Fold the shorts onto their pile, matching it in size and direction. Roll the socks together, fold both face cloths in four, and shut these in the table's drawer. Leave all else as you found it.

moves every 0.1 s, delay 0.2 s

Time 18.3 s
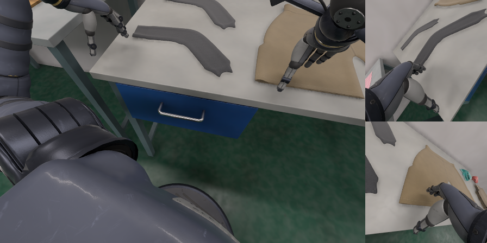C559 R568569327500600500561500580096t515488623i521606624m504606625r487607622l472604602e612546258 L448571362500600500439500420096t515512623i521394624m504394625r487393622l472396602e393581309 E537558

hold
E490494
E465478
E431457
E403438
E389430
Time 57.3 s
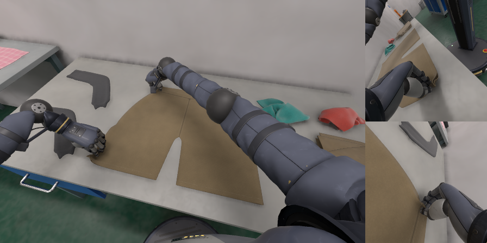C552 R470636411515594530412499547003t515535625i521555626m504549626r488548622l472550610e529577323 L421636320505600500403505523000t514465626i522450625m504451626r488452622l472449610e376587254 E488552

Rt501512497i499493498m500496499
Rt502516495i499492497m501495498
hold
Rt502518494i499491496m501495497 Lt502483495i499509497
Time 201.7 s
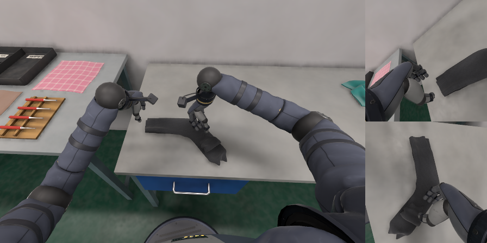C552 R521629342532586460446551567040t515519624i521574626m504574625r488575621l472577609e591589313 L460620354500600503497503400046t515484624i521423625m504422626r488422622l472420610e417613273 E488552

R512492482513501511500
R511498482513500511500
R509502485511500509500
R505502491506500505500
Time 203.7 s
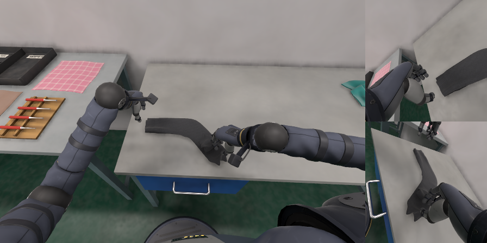C552 R537633320500600500438500578015t516533623i521561625m504565624r488566621l472568609e629576277 L460620354500600503497503400046t515484624i521423625m504422626r488422622l472420610e417613273 E488552

hold
Rt500498500
hold
R500501500
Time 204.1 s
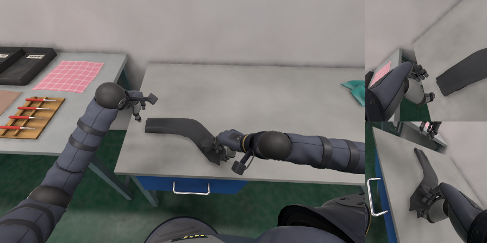C552 R538635318498600502438497578022t515529625i521565626m504565625r488566621l472568609e631574275 L460620354500600503497503400046t515484624i521423625m504422626r488422622l472420610e417613273 E488552

R500508500501500501500
R500515499
R501511499
R500503499
hold
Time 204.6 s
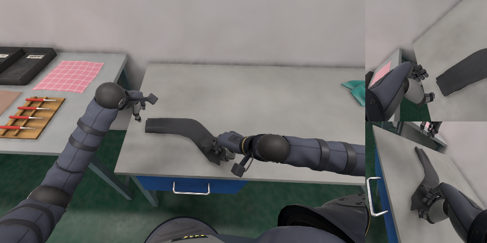C552 R538638318498600503438496578022t515528624i521565626m504565625r488566621l472568609e631576275 L460620354500600503497503400046t515484624i521423625m504422626r488422622l472420610e417613273 E488552

hold
R500500500
R500502500
R500503500
R500503500
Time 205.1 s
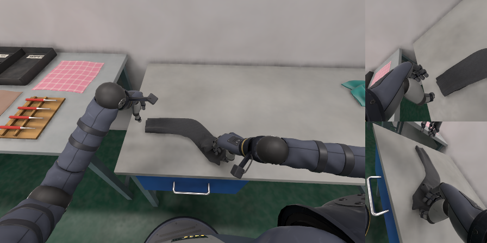C552 R538640318497600503438496578022t515528624i521565626m504565625r488566621l472568609e631576274 L460620354500600503497503400046t515484624i521423625m504422626r488422622l472420610e417613273 E488552

R500503500
R500504500
R500505500
R501504500
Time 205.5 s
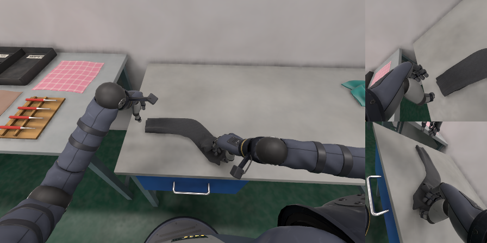C552 R538641318497600503438496578022t515528624i521565626m504565625r488566621l472568609e630577274 L460620354500600503497503400046t515484624i521423625m504422626r488422622l472420610e417613273 E488552

hold
Rm500501500
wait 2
R500504501t500504500i500494500m500495500r500496500l500495500
R500503501
R499503502i500494500m500495500r500496500l500495500
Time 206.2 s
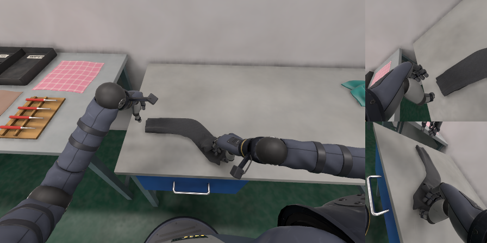C552 R538641318497600503438496578022t515528624i521565626m504565625r488566621l472568609e630577275 L460620354500600503497503400046t515484624i521423625m504422626r488422622l472420610e417613274 E488552

R499503502t500504500i500494499m500495500r500496500l500495500
R499503502i500494499m500496500r500496500l500495500
R499503502t500504500i500495500m500495500r500496500l501495500
R499503502t501504500i500496500m500496500r500496500l501494500
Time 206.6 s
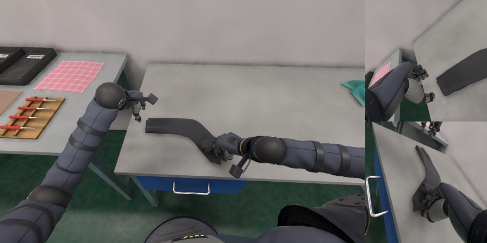C552 R538641319497600503438496578011t515532624i521558626m504559625r488561621l472562609e630577275 L460620354500600503497503400046t515484624i521423625m504422626r488422622l472420610e417613273 E488552

R499504502t501504500i500496500m500496500r500496500l500495500
Rt500504500i500495500m500496500r500495500l500495500
R500503501t500505500m500496500r500495500l500495500
Rt500502500i500495499m500495500r500495500l500496500
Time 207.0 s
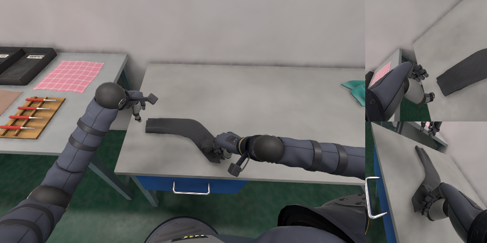C552 R537641320497600503438496578003t515535624i521552625m504554625r488556621l472555609e629579275 L460620354500600503497503400046t515484624i521423625m504422626r488422622l472420610e417613273 E488552

Rm500494500r500495500
Rt501508498m500499499r500496500
Rt501513496i499494498m500499498r500497500
Rt501517495i499493497m500498498
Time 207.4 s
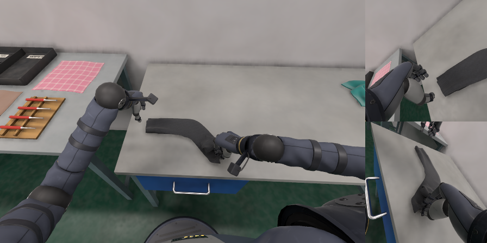C552 R537641320497600503438496578001t515534626i521550626m504549626r487549622l472549609e629579276 L460620354500600503497503400046t515484624i521423625m504422626r488422622l472420610e417613273 E488552

hold
hold
R500501501498500498500t502519494i499489496m501495498
R499497502496500497500t502521493
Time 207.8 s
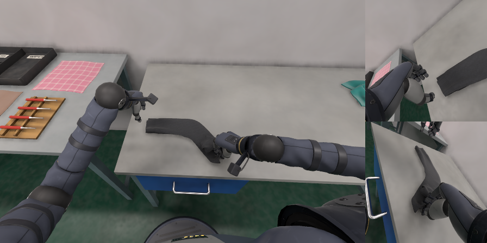C552 R537641320497600503438496578000t514536625i521551626m503551625r487547622l472549609e629579276 L460620354500600503497503400046t515484624i521423625m504422626r488422622l472420610e417613274 E488552

R497492505494500495500t502521492i499488495m501494497
R496488506492500493500
R495487506492500493500
R494487507492500494500
